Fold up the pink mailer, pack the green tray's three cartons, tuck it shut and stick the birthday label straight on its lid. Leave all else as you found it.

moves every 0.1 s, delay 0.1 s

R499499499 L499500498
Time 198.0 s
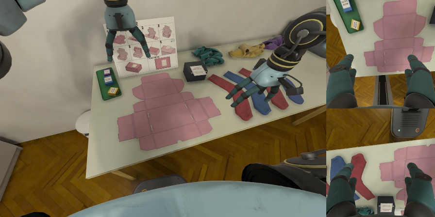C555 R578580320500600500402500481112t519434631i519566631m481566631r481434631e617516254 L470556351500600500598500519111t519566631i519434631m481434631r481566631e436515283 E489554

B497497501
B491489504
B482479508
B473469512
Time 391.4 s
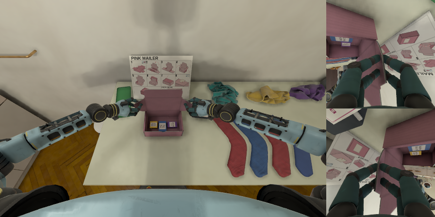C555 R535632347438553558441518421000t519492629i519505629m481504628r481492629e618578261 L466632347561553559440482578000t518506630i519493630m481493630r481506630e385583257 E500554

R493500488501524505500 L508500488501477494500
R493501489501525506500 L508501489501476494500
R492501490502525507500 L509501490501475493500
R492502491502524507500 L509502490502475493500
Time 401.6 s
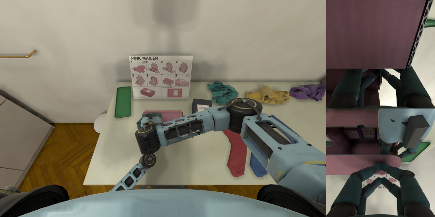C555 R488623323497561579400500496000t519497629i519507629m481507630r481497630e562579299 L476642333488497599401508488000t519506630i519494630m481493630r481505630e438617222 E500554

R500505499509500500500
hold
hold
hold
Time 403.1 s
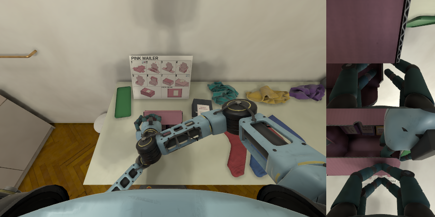C555 R488625323497555583400500496000t519497629i519507629m481507630r481497630e561579299 L475642331494499600400501494022t519520631i519482631m481481630r481518630e433616218 E500554

L495500459497504501500
L488500473491504498500t500499500e484486470
L481499488485504495500
L475499499481504492500
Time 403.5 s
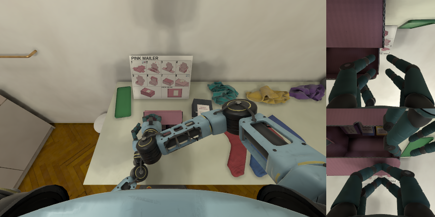C555 R488625323497555583400500496000t519497629i519507629m481507630r481497630e562579299 L472642319499505600400501499022t519519631i519481631m481481631r481519631e427611208 E500554

L473497502480505491500
Rt500517491i500474484m500474484r500526483 L473496504480505491500e484488489
Rt500510495i500482491m500483491r500517490 L474494506480505490500t500506501i500494501m500494500r500507500
Rt500504499i500492497m500492497r500508496 L478495509479505490500t500518501i500482501m500482500r500519500
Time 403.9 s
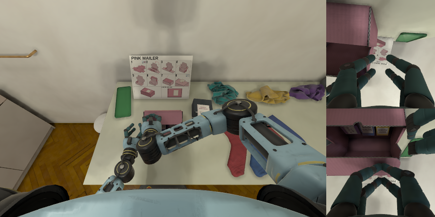C555 R488625323497555583400500496000t519497629i519507630m481507630r481497630e561579299 L464642320505526597401510502022t519519631i519481631m481481631r481519631e426608202 E500554

Rt500511493i500481489m500481489r500519488 L481497512478506490500t500524500i500475500m500475499r500525499
Rt500520487i500469479m500469478r500530477 L485498515478507491500r500520500
Rt500522486i500467477m500467476r500533475 L488497518478507491500t500511499m500487499
Ri500467477 L491496522478507491500
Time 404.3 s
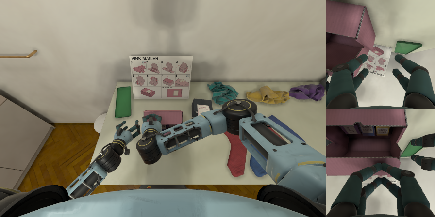C555 R488625323497555583400500496000t519497629i519507630m481507630r481497630e562579299 L457641324517549585403524505067t519542631i519459631m481459631r481541631e401602219 E500554

L493495525477507491500
L494495527477507491500
Rt500522487i500467477m500467477 L495494528478507491500
L495494529478507490500
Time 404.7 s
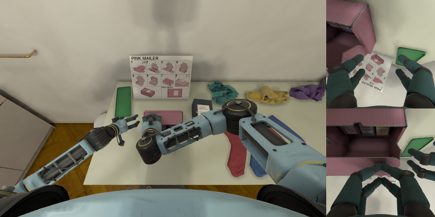C555 R488625323497555583400500496000t519497629i519507630m481507630r481497630e562579299 L455640331527565571406534505072t519545631i519456631m481455631r481544632e391595234 E500554

L495494529478507490500
Rr500533475 L496494529478507490500
R501500500t500522486 L498494529479507490500
L503495528480508490500
